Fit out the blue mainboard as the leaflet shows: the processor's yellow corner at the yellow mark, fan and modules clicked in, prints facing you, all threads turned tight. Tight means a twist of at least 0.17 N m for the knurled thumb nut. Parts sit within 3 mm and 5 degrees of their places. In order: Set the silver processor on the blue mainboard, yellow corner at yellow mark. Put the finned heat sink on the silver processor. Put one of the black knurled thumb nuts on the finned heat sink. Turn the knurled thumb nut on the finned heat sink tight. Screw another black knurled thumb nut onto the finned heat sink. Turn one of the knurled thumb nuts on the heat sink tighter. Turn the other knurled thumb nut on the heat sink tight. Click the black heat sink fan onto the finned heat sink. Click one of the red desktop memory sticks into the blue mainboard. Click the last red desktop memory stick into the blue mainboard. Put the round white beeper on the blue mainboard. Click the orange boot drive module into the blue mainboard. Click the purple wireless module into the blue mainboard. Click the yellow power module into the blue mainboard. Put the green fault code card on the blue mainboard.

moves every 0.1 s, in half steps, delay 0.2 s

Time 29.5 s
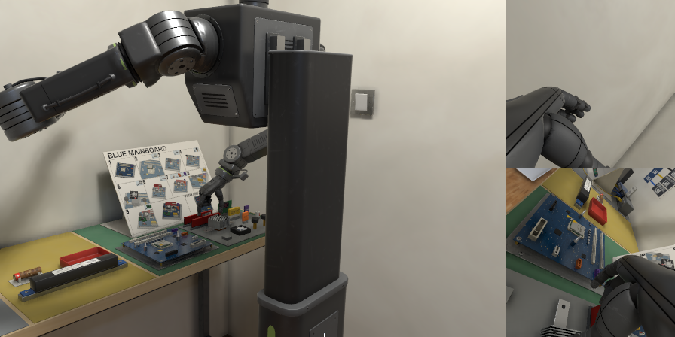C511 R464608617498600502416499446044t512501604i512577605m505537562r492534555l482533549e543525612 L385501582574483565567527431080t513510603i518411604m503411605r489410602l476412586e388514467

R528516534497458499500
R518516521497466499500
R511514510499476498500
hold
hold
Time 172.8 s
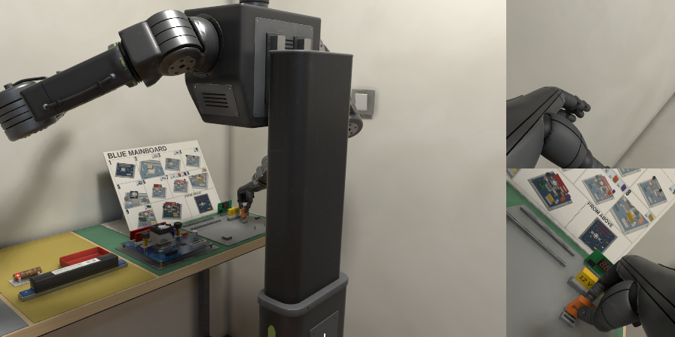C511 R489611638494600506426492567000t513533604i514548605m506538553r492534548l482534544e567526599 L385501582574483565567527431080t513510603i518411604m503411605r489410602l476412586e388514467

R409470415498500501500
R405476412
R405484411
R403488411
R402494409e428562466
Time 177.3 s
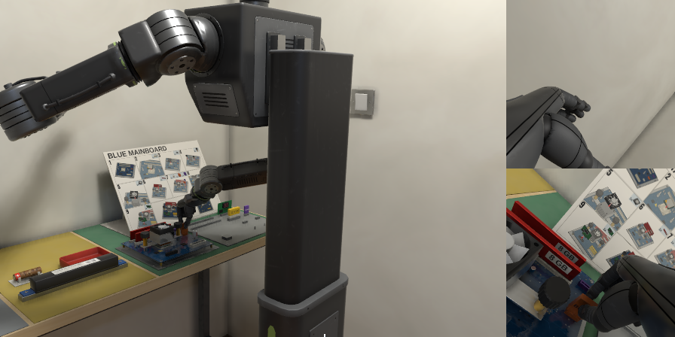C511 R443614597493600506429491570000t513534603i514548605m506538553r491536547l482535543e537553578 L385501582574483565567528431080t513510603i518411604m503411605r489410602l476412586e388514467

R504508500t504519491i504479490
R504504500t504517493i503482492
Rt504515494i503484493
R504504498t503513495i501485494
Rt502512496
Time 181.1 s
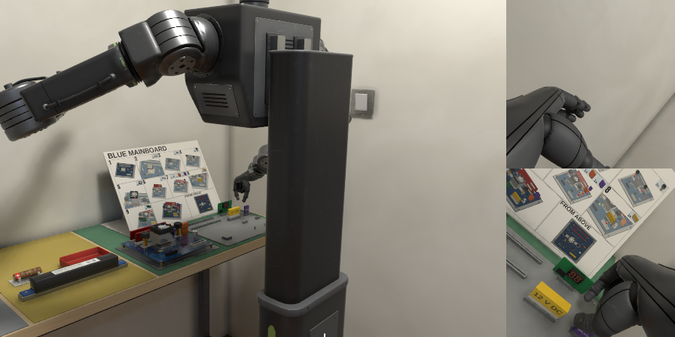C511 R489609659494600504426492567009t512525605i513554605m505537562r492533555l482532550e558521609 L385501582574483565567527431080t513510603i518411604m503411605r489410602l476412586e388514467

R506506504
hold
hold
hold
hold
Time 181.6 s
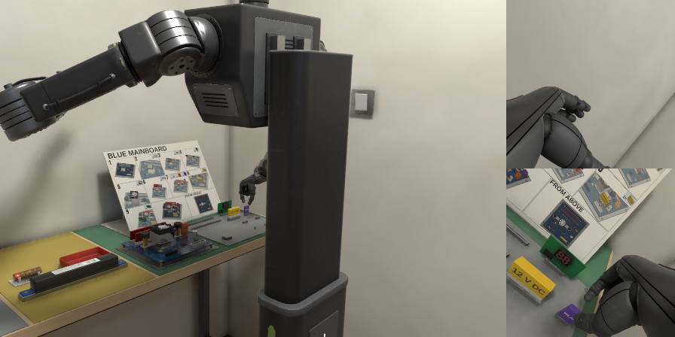C511 R492612662494600505426492567009t512525605i513554605m505537562r492533555l482532550e557522610 L385501582574483565567527431080t513510603i518411604m503411605r489410602l476412586e388514467

hold
R498498496
hold
hold
R500498496
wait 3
R501508497
R500520496501500502500
R500526496
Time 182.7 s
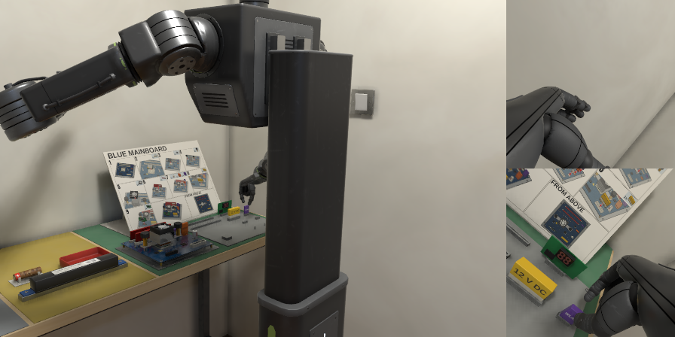C511 R492612662494600505426492567009t512525605i513554605m505537562r492533555l482532550e556522609 L385501582574483565567527431080t513510603i518411604m503411605r489410602l476412586e388514467

R501524497
R501514497
R501506497
hold
Rt500503500i500497500
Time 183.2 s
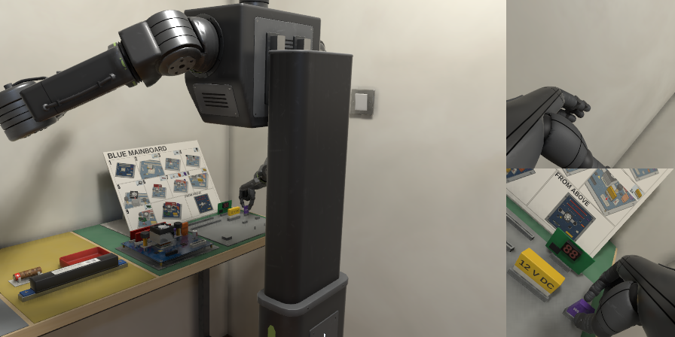C511 R492617662493600505426492567009t512525605i513554605m505537562r492533555l482532550e554525609 L385501582574483565567527431080t513510603i518411604m503411605r489410602l476412586e388514467

Rt500505500i500495500
Rt500505500
Rt500505500i500495500
Rt500505500i501495500
Rt500505500i501495500
Rt500502499i500497499
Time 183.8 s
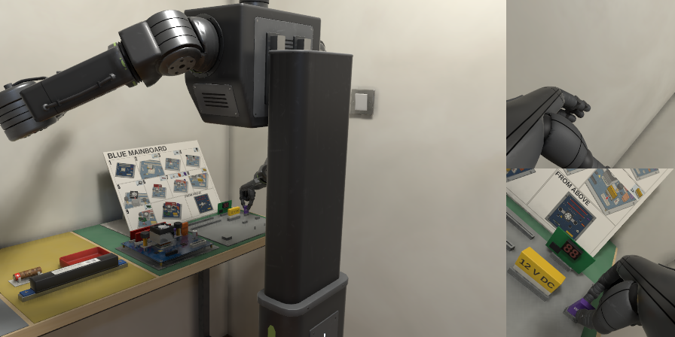C511 R492617662493600505426492567000t513530605i513549606m505537562r492533555l482532550e554525609 L385501582574483565567527431080t513510603i518411604m503411605r489410602l476412586e388514467

Rt501506497i501493497m500500499r500501499
Rt501511495i502489495m501500497r500500498l500500498
Rt501513495i502488495r500500497l501500498
Rm500500497
Rm500500497r500500498l501501498
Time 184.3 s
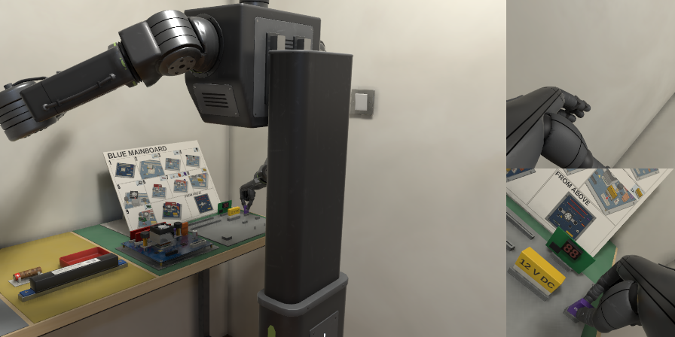C511 R492617662493600505426492567000t513532604i514546605m505537561r492534554l482532549e554525609 L385501582574483565567527431080t513510603i518411604m503411605r489410602l476412586e388514467

Rr500500498
Rt502512496m500500497r500500498l500500498
hold
Rm500500498r500500498l500500498
Rm500500498r500500498
R500486496
R498464496
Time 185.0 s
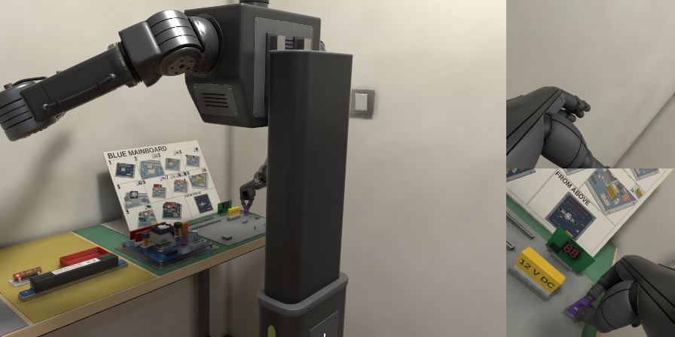C511 R492617662493600505426492567000t513532604i514546605m505537555r492533549l483533545e554525609 L385501582574483565567527431080t513510603i518411604m503411605r489410602l476412586e388514467

R486440482m500501498r499501499l500501499
R466420462
R443418438
R422428420e516504487
R407446407e492524486
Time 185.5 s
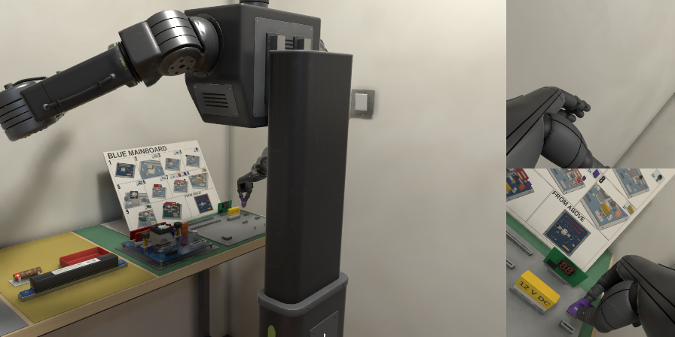C511 R487605657493600505426492567000t513532604i514546605m505538553r492534548l482534544e560521608 L385501582574483565567527431080t513510603i518411604m503411605r489410602l476412586e388514467

R401464401r500501499l500501499e475540482
R398478400e460554478
R397488398e447564473
R396496397e436568469
R396502397
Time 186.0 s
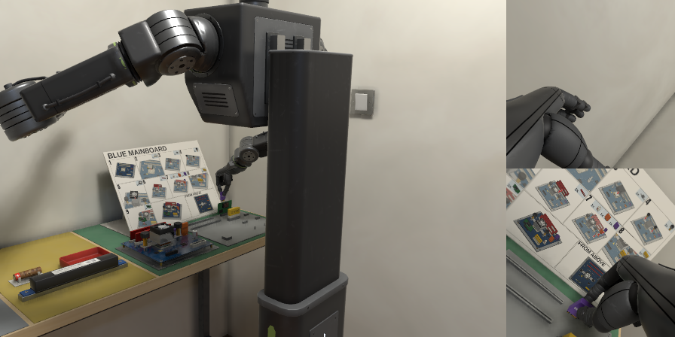C511 R467598638494600505426492567000t513532604i514546605m505538553r492535547l482535543e556530603 L385501582574483565567527431080t513510603i518411604m503411605r489410602l476412586e388514467

R397510398
R397518398
R401530401
R407540405
R425550421e419540448
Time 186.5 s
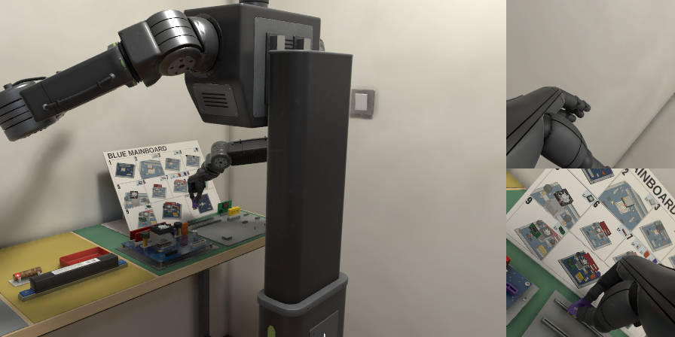C511 R444601617493600505426492567000t513532604i514546605m505538553r492535547l482535543e539544594 L384501582574483565567527431080t513510603i518411604m503411605r489410602l476412586e388514467

R448552446e439526461
R474544470
hold
hold
R502502499
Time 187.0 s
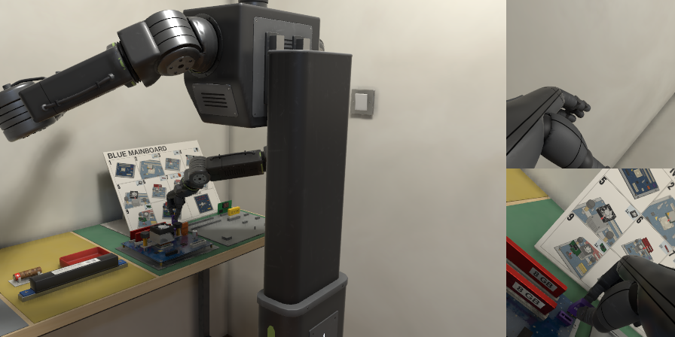C511 R433610606494600505426492567000t513532604i514546605m505538553r492535547l482535543e528550586 L384501582574483565567527431080t513510603i518411604m503411605r489410602l476412586e388514467

hold
hold
R503500501498502501500
hold
R505504502
R504506500
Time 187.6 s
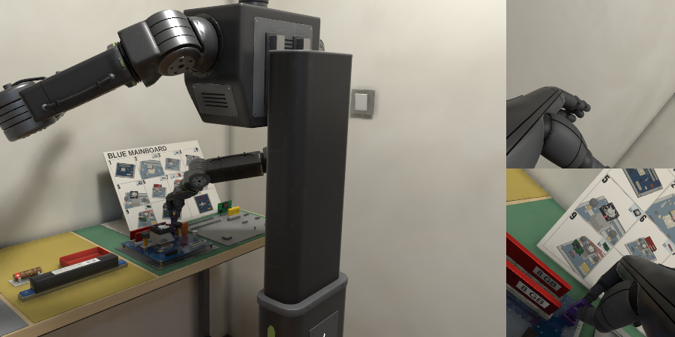C511 R433611606493600505427492567000t513532604i514546605m505538553r492535547l482535543e528550585 L384501582574483565567527431080t513510603i518411604m503411605r489410602l476412586e388514467

R504508500
R502508499
hold
hold
hold
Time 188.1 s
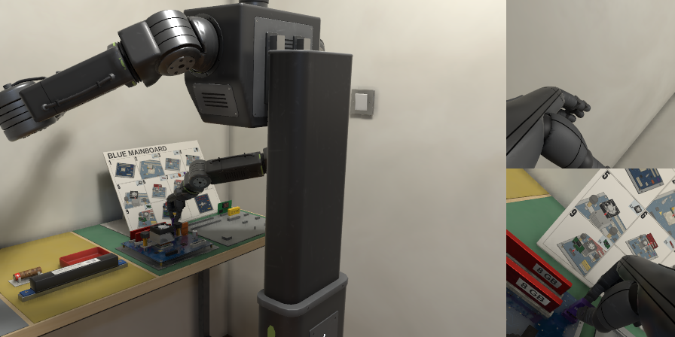C511 R434612606493600505427492568000t513532604i514546605m505538553r492535547l482535543e528550585 L384501582574483565567527431080t513510603i518411604m503411605r489410602l476412586e388514467

R502508499t502515494i503486494r500501500
R502512499t503520491i504481491
R504516498t503521491i504480490
R504518498i502479490
R504516498499500498500
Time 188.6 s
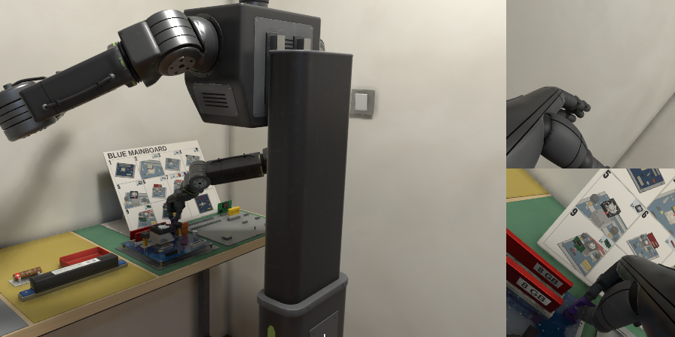C511 R434613606493600505427491568000t513533604i514547605m505538553r492536547l482535543e527550585 L385501582574483565567527431080t513510603i518411604m503411605r489410602l476412586e388514467

hold
hold
hold
hold
hold
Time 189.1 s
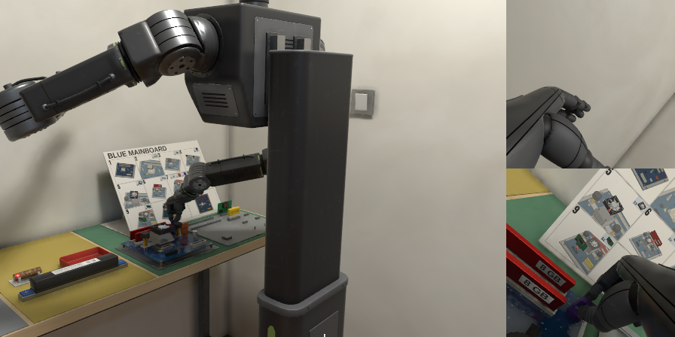C511 R434614606493600504427492568000t513534604i514547605m505538553r492536547l482535543e527551585 L385501582574483565567527431080t513510603i518411604m503411605r489410602l476412586e388514467

R504504498t503516493i503481491
R504502500t502515494i502483492
Rt502513495i502484493
R504502500i502485494
Rt501512496
R503502497i499486494
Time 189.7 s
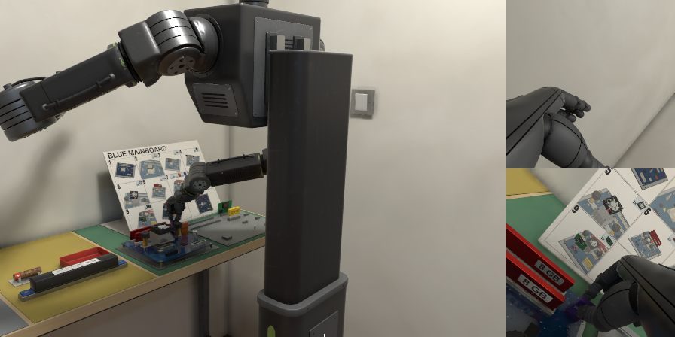C511 R434614606493600504427492568000t514533604i517547605m505538553r492536547l482535543e527551585 L384501582574483565567527431080t513510603i518411604m503411605r489410602l476412586e388514467

Rt502512496i502487495
Rt503512496
Rt501506498i501493498
R502500499t499500500i500499500
Rt500499500i500501500
Rt500498500i500501500
Rt500498500i500502500
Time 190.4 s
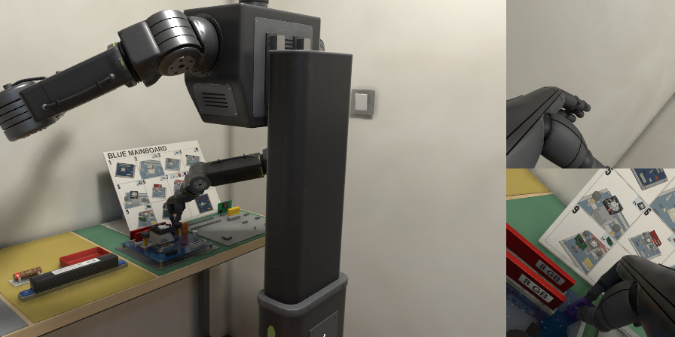C511 R434614606494600504427492568000t512531604i513549606m505538553r492536547l482535543e527551585 L384501582574483565567527431080t513510603i518411604m503411605r489410602l476412586e388514467

Rt500497500i499503500
Rt500497500
Rm500499502r500500501l500499502
Rt500498500i500501500m500500504r500497503l500499503
Rm500499507r500498505l501498503
R503500501r500499503l501499504
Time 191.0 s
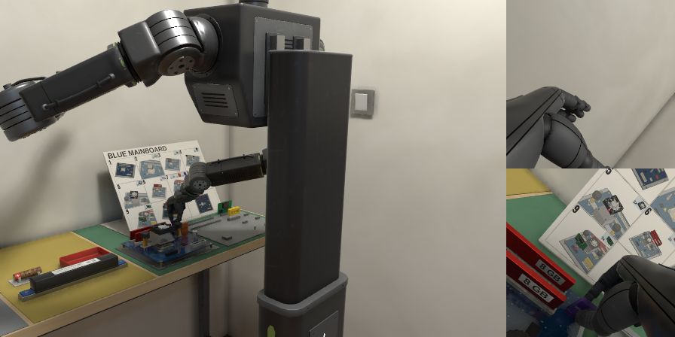C511 R434614606494600504427492568005t512527604i513552606m505537554r492535548l482534544e527551585 L384501582574483565567527431080t513510603i518411604m503411605r489410602l476412586e388514467

R503500503t500499500m500501503r500500502l500500503
Rm500500502r500500502
Rm500500503l500500501
R502498499r500500502l501499502
Rr500500502
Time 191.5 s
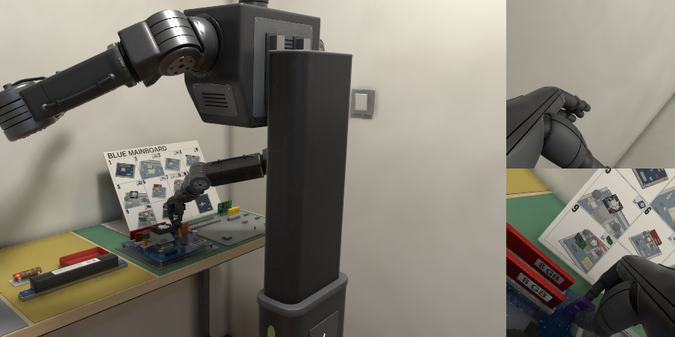C511 R434614606494600504427492568006t512526604i513552606m506537561r492534553l482533548e527550585 L384501582574483565567527431080t513510603i518411604m503411605r489410602l476412586e388514467

Rl500500501
R502496499t501498500i500503499
R502482499t500495500i499505499r500500501
R505466502
R522458516i500503500
R542458536
R567466558
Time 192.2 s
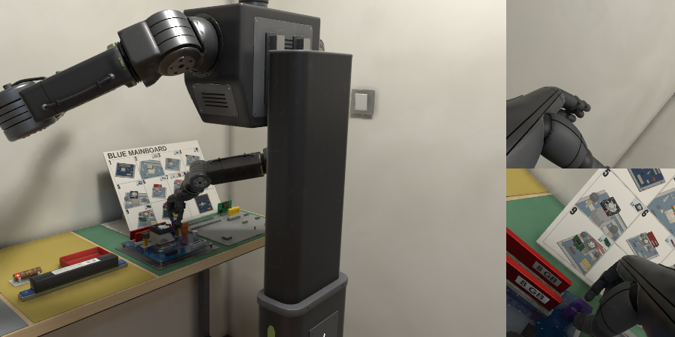C511 R434611606494600504427492568012t512522604i512556605m506537562r492533555l482533550e529550586 L384501582574483565567527431080t513510603i518411604m503411605r489410602l476412586e388514467

R583472575e569458553
R593482584499500498500
R597488589
R597494589
R597498589
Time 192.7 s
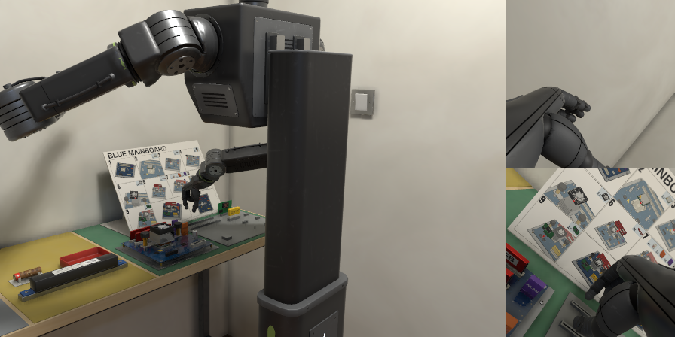C511 R449605620494600504427493568013t512521604i513557605m506537562r492533555l482533550e544541596 L385501582574483565567527431080t513510603i518411604m503411605r489410602l476412586e388514467

R596502587
R595506588499500498500
R593514584
R587520580
R568526562
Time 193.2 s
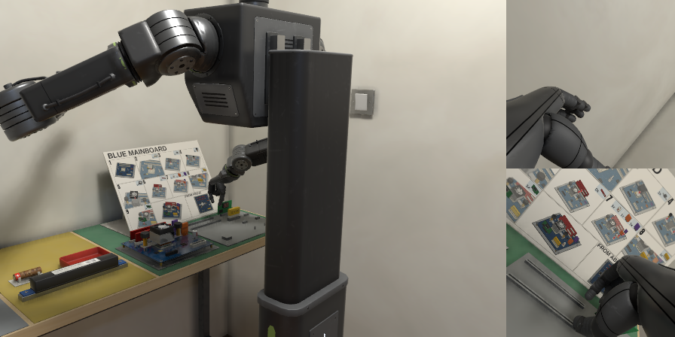C511 R469605639495600504427494568013t512521604i513557605m506537562r492533555l482533550e556531603 L385501582574483565567527431080t513510603i518411604m503411605r489410602l476412586e388514467

R546526541
R527520521
hold
hold
hold
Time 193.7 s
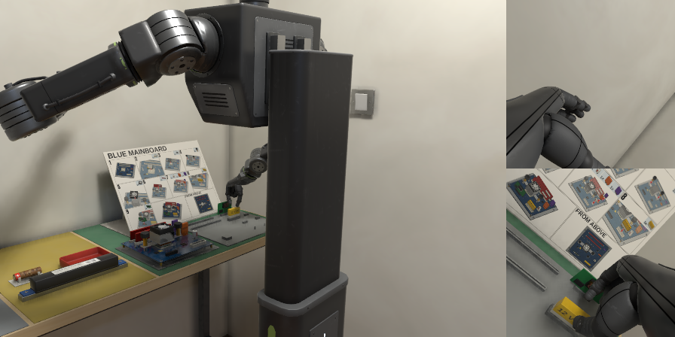C511 R481610650495600503427494568013t512521604i513557605m506537562r492533555l482533550e557528605 L385501582574483565567527431080t513510603i518411604m503411605r489410602l476412586e388514467

hold
hold
hold
R498498496
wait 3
R499510498502498499500
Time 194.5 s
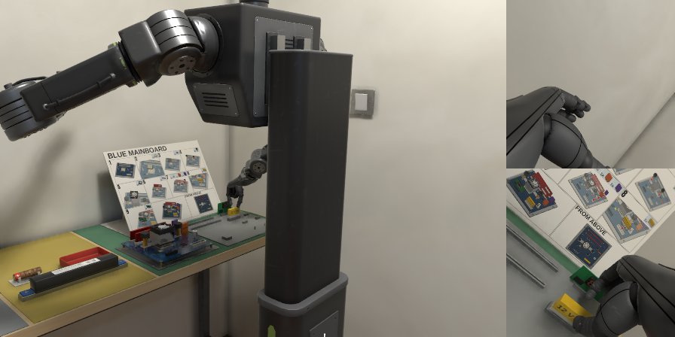C511 R481611650495600503427494568013t512521604i513557605m506537562r492533555l482533550e557528604 L385501582574483565567527431080t513510603i518411604m503411605r489410602l476412586e388514467

R499522498
R499526498
R499524498
R501514497
hold
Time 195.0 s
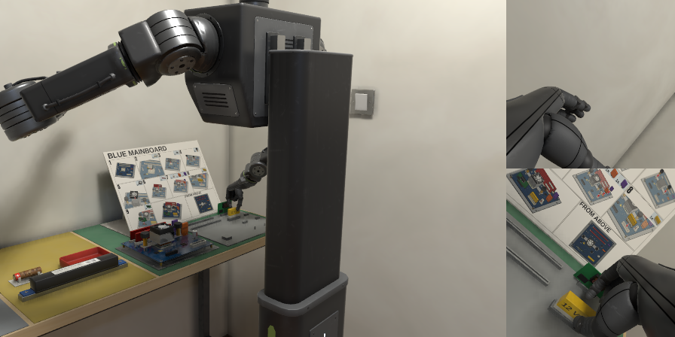C511 R480615650495600504426494567013t512521604i513557605m506537562r492533555l482533550e555530604 L385501582574483565567527431080t513510603i518411604m503411605r489410602l476412586e388514467

hold
R501500497t500503500i499499500
Rt501505500i500497500
Rt500505500
Rt500504500i500496500
Rt500503500i500497500
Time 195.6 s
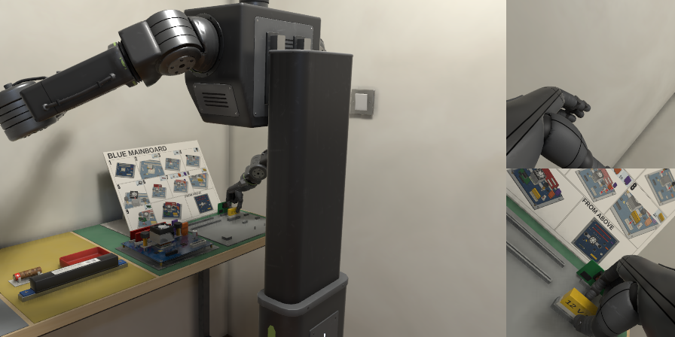C511 R481616650496600504426494567009t513525604i513555605m506537562r492533555l482533550e554531603 L385501582574483565567527431080t513510603i518411604m503411605r489410602l476412586e388514467

Rt500503500i500497500
Rt500504500i500496500
hold
Rt500501500i500499500
Rt501506498i501495498m500500499r500500499
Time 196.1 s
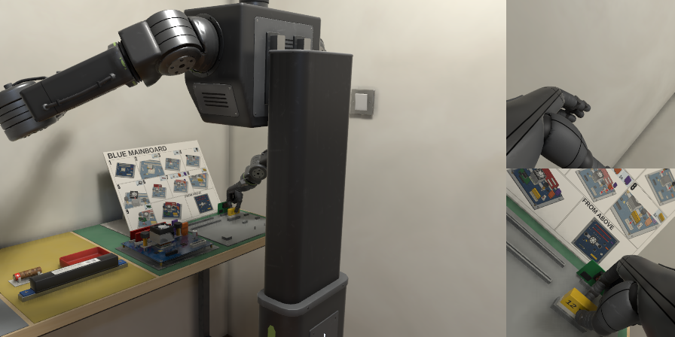C511 R481616650496600504426494567003t513529605i513551605m506537562r492533555l482533550e554531603 L385501582574483565567527431080t513510603i518411604m503411605r489410602l476412586e388514467

Rt501511496i502489496m500500497r500500497l500500498
Rt501514495i502486495l501500498
Ri502487495m500500497
Rt501514495i502486495m500500497r500500498l501501498
Ri502487495r500500498
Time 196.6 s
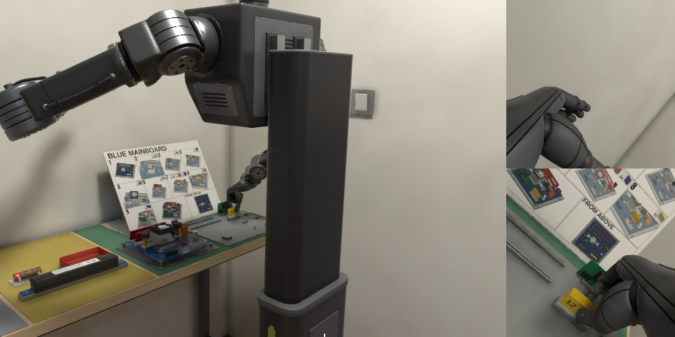C511 R481616650496600504426494567001t513530604i513550605m506537560r492533553l482533548e554531603 L385501582574483565567527431080t513510603i518411604m503411605r489410602l476412586e388514467

Rm500500497r500500498l500500498
Rr500500498l500500498
hold
Rm500500498r500500498l500500498
R501488497
R499470494
R494452476m500500498r500501499l500501499e522476510
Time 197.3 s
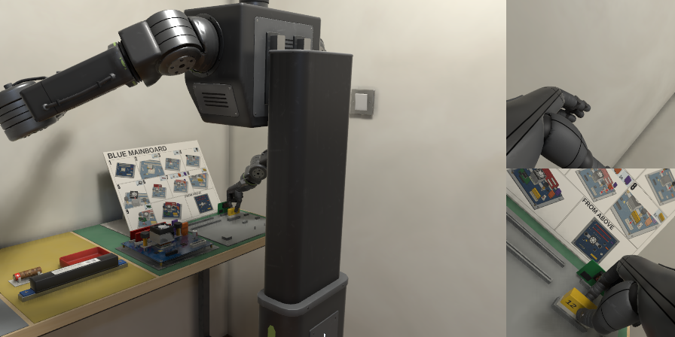C511 R481615650496600504426494567001t513530604i513550605m506537555r492533549l482534544e555531603 L385501582574483565567527431080t513510603i518411604m503411605r489410602l476412586e388514467

R484444448499500498500e528480503
R474448415
R468456392
R463466379t502514495r499501499l500501499
R460474373
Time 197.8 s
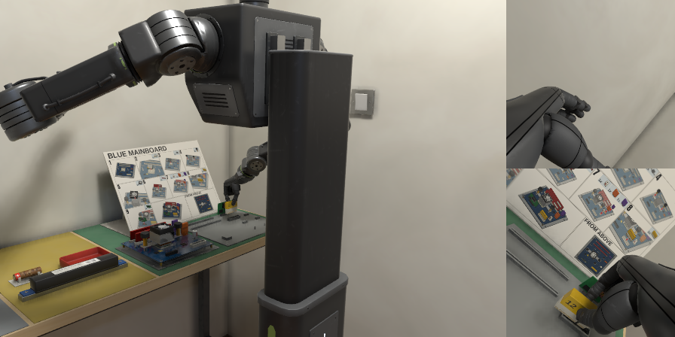C511 R477606638496600504426495567001t513530604i513550605m506537553r492534548l482535543e560528602 L385501582574483565567527431080t513510603i518411604m503411605r489410602l476412586e388514467

R460482371
R459486370
R459492370
R461494369e475550448
R461500369
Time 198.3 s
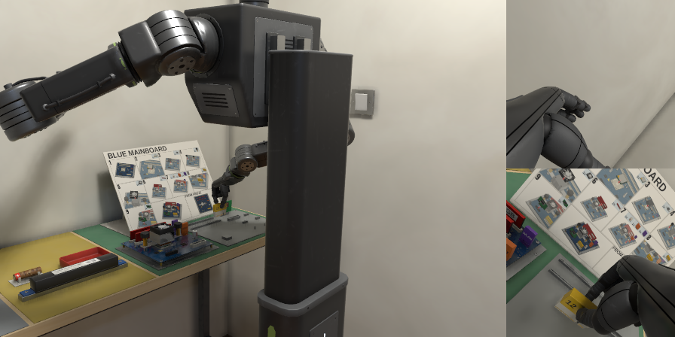C511 R468602611496600504426495567001t513530604i513550605m506537553r491535547l482536543e560537592 L385501582574483565567527431080t513510603i518411604m503411605r489410602l476412586e388514467

R461504369
R460512373
R464518381498500501500
R471528402
R481536430
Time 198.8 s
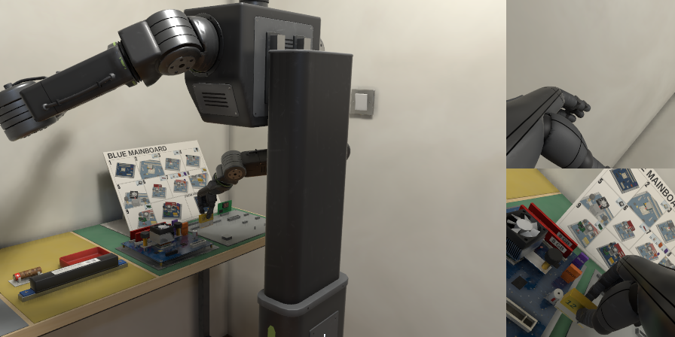C511 R460603585496600504426495567001t513530604i513550605m506537553r491535547l482536543e553548578 L384501582574483565567527431080t513510603i518411604m503411605r489410602l476412586e388514467

R490532461
hold
R500508496
hold
hold
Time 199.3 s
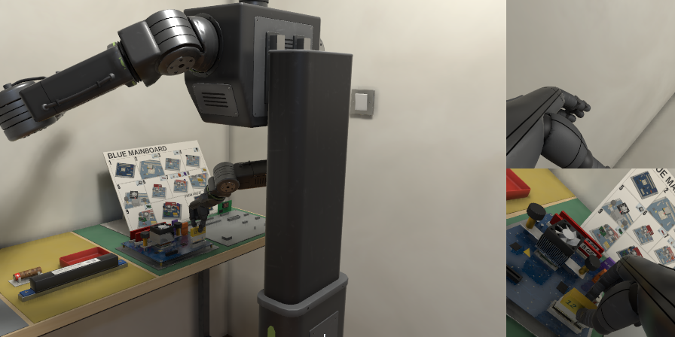C511 R457609576496600503426495567001t513530604i513550605m506537553r491535547l482536543e550552571 L384501582574483565567527431080t513510603i518411604m503411605r489410602l476412586e388514467

hold
hold
hold
R503500501
R503500503
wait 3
R501500497503502503500
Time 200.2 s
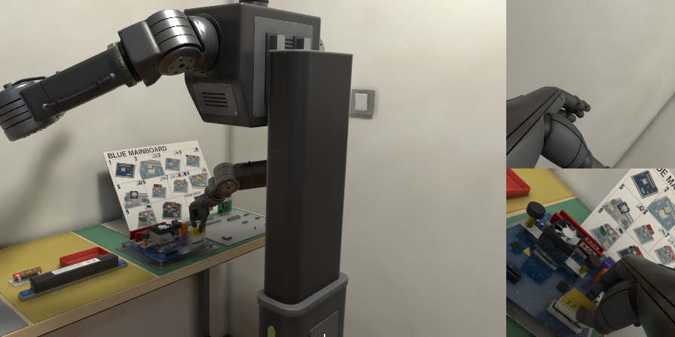C511 R457609576496600503426495567001t513530604i513550605m506537553r491535547l482536543e550552571 L384501582574483565567527431080t513510603i518411604m503411605r489410602l476412586e388514467

R503502497506504504500
R503506497e498502496
R503508497
R501508497
R502508499
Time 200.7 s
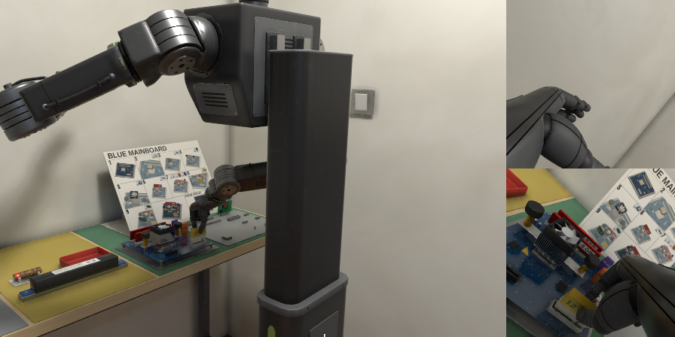C511 R457610576495600506427492568001t513530604i513550605m506537553r491535547l482536543e550552571 L384501582574483565567527431080t513510603i518411604m503411605r489410602l476412586e388514467

hold
R502504499
hold
hold
R503506501t503521491i504480491r500501500
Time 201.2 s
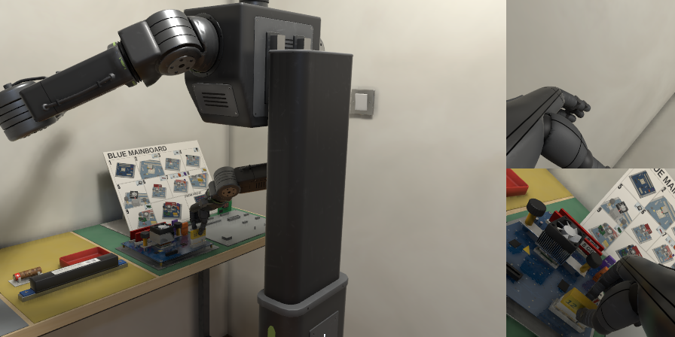C511 R457611576494600506427492568001t513530604i513550605m506537553r491535547l482536543e550552570 L384501582574483565567527431080t513510603i518411604m503411605r489410602l476412586e388514467

R503510501t504525488i505476488
R503514501t504526488i505475488
R503516501
R503518501t504525488i505475487
R504518500
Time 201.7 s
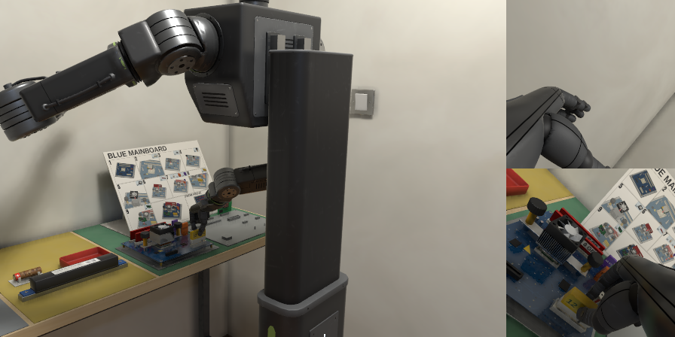C511 R457612576494600506427492568000t513531604i513550605m506537553r491536547l482536543e550552570 L385501582574483565567527431080t513510603i518411604m503411605r489410602l476412586e388514467

R504518500
hold
hold
hold
hold
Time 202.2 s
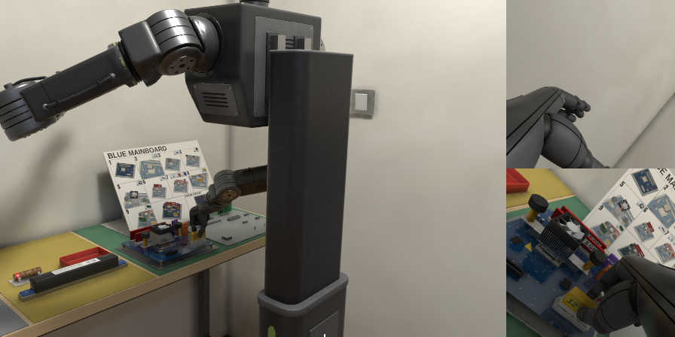C511 R457613576494600506427492568000t513532604i513550605m506537553r491536547l482536543e549553570 L385501582574483565567527431080t513510603i518411604m503411605r489410602l476412586e388514467

R503504501t503519492i504481491
R503500501t501507498i501493498
R503498501t500499500i500501500
Rt500499500i500501500
Rt500499500i500502500
Rt500498500i500502500
Rt500497500i500503500
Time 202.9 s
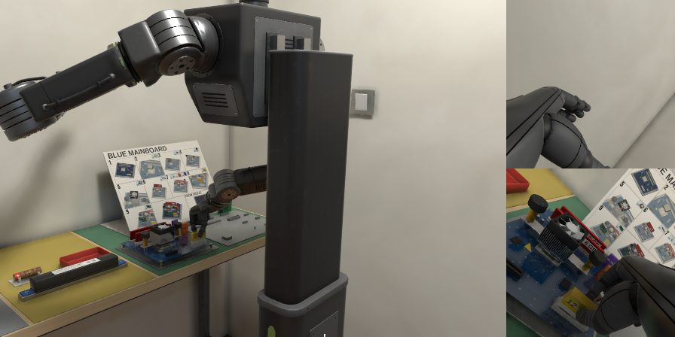C511 R457613576495600506427492568004t513529604i513552605m506537553r491536547l482536543e550553570 L384501582574483565567527431080t513510603i518411604m503411605r489410602l476412586e388514467

Ri500502500
R500490500t500497500i500501500m500500502r500500501l500500501
R500472500m500500505r500497503l501498503
R505458515m500498506r500498505
R511450541t500499500m499499506r500499503l501498505
R516454572m499500504r500500502
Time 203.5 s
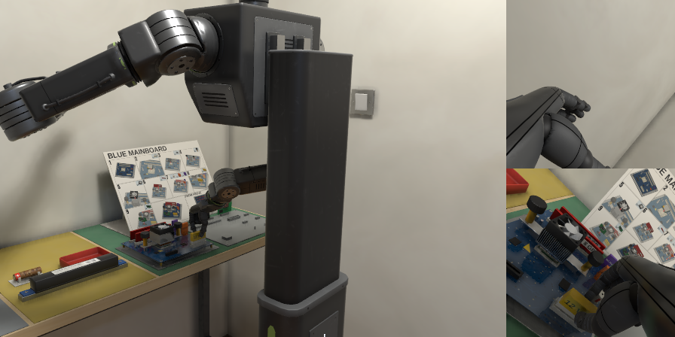C511 R457610576495600506427492568008t513525604i513554605m506537556r492534549l482534544e550552571 L384501582574483565567527431080t513510603i518411604m503411605r489410602l476412586e388514467

R520462601m500501503r500500502e521464574
R520472618m500500502
R523478628500498500500m500500502r500500502l500500502
R523482629r500500502
R525488629
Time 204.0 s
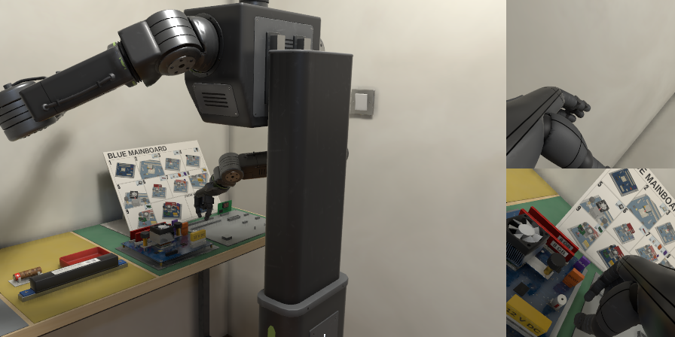C511 R460602594495600506427492568008t513525604i513554605m505536562r492534553l482533548e555545585 L384501582574483565567527431080t513510603i518411604m503411605r489410602l476412586e388514467

R525492629501500502500r500500502
R526494630r500500501
R525498629
R524500631
R523506629
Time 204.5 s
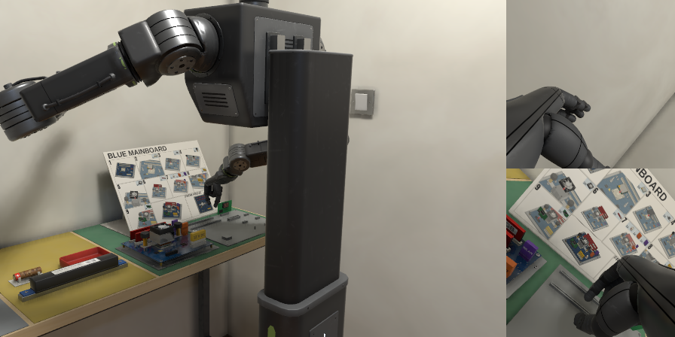C511 R465601621494600505427492567008t513525604i513554605m505536562r492534555l482533550e557535597 L385501582574483565567527431080t513510603i518411604m503411605r489410602l476412586e388514467

R523508629501500502500e478464549
R524514625
R524520620
R520526601500500500500
R515530574
